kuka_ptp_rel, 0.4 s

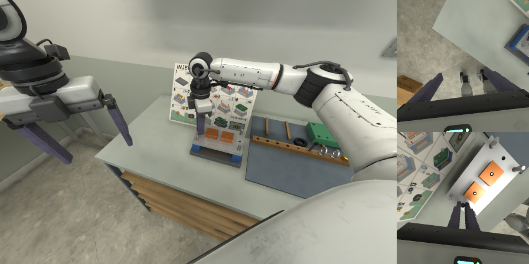R joints 90 38 -88 88 -90 92 151, 516 -200 97, 0 0 -100, -98 19 0, 13. L joints 108 31 -88 98 107 -99 69, 436 115 223, 0 0 -100, 0 -100 0, 128. Torso joints 376. Base. Camera 145 -32 488, 65 -28 -70, -39 -92 0

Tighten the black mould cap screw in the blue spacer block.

R: PTP_REL {A1 0.82, A2 -0.11, A3 -1.30, A4 -0.01, A5 0.47, A6 -0.67, A7 12.82}
R: GRIP(23.5)
L: PTP_REL {A1 -0.07, A2 0.00, A3 -0.04, A4 0.04, A5 -0.06, A6 0.07, A7 0.02}
